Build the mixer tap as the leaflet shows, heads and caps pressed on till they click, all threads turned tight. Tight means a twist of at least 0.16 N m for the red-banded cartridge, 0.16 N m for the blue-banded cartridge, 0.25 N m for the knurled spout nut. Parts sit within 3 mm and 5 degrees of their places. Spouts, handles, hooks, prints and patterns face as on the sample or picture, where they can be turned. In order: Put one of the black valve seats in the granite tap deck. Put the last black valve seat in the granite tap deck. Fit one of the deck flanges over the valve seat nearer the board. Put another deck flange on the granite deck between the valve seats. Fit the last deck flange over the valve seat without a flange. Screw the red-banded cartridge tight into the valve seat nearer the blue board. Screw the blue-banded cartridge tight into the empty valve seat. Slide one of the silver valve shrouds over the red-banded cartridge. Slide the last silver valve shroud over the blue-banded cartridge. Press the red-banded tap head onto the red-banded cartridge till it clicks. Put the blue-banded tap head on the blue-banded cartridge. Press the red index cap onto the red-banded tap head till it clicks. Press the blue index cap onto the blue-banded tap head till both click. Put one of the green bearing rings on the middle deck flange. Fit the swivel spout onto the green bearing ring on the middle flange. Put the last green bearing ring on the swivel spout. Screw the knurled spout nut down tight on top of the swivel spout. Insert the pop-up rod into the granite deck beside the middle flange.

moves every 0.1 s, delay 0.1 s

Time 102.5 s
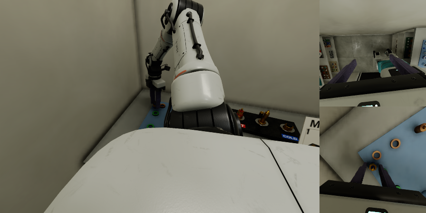C537 R497624415500600500552500414047e518512358 L432509191500600500519500598128e469477136 E421537

hold
hold
hold
hold
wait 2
R499492500
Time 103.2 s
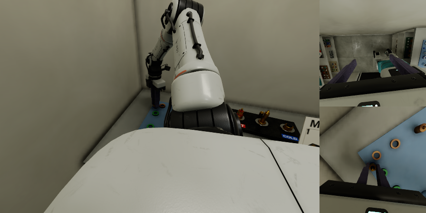C537 R497624415500600500552500414025e518512358 L432509191500600500519500598128e469477136 E421537

R499482500
R500468500
R501457500500498500500
R508452499500489499500
R517455498499477499500
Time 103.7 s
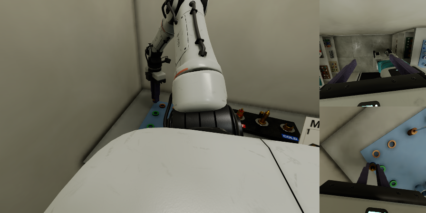C537 R497611415500600501552501415025e519504354 L432509191500600500519500598128e469477136 E421537

R531468496499464500500
R544481495500454500500
R550490494500450500500
R551493495500450499500
R551495495500450499500
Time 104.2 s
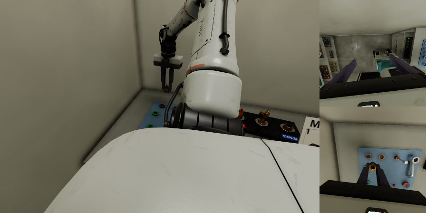C537 R515595412499600500595501468025e536497347 L432509191500600500519500598128e469477136 E421537

R551494494500449499500
R551493494500449500500
R551493494500449499500
R550494495500450499500
R548494495500450499500
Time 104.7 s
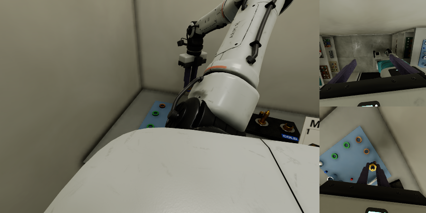C537 R543592409500600501581500559025e557501339 L432509191500600500519500598128e469477136 E421537

R544498495500449499500
R537503496500451499500
R523508498500459500500
R511510499500469500500
R504507499500483499500
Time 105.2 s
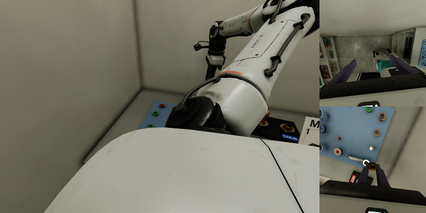C537 R564593407499600500505500600025e570509333 L432509191500600501519500598128e469477136 E421537

hold
hold
R499499501500500500500
hold
R500500500 B499500499
